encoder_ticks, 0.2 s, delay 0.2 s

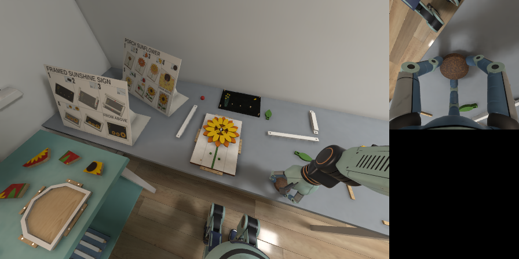R joints 14 -2 139 6 31 -33, 274 -71 16, 1 0 -100, 97 24 1, 50, tips 0 -32 146, 29 16 146, -29 17 146. Torso joints 117. Base. Camera 58 233 574, 53 18 -83, 32 -95 0
2208,2028,3629,2112,2395,1676,50,0,-32,146,29,16,146,-29,17,146,117,0,0,2048

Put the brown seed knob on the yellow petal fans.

2200,1961,3610,2103,2471,1661,35,0,-17,140,8,4,137,-8,5,137,117,0,0,2048
